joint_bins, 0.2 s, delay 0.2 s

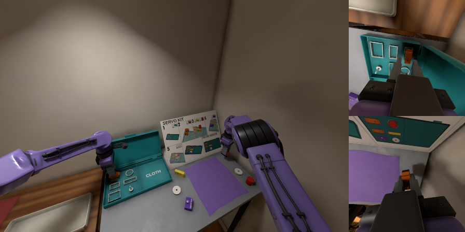R joints 120 6 -33 65 49 -73 -43, 585 -469 879, 0 -1 -100, 44 -90 1, 19. L joints 115 22 43 70 -30 -80 150, 614 197 878, 0 0 -100, 99 12 0, 29. Torso joints 683. Base. Camera 139 -23 1427, 85 -21 -47, -24 -97 0

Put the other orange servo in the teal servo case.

148 108 138 163 128 142 113 0 131 137 135 144 120 125 98 79 128 128 128 128
